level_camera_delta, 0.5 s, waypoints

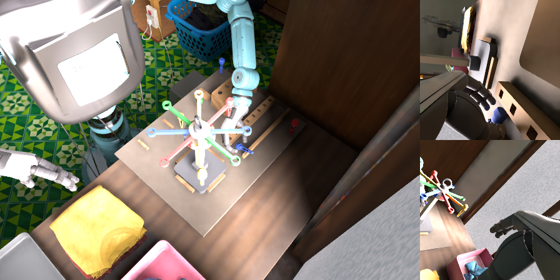R -327 638 285, 34 94 -4, 93 -34 -11, 96, tips 15 -12 123, 21 106 124, 4 106 125. L 115 952 574, 38 83 -42, 75 -1 66, 37, tips 15 -21 124, 21 -73 125, 4 -73 125. Base. Camera 991, 1 85 53, 100 -2 0

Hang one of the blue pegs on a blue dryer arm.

R500500500m500500500 L503507498500500500484t500491500i500509500m500509500 B500500500
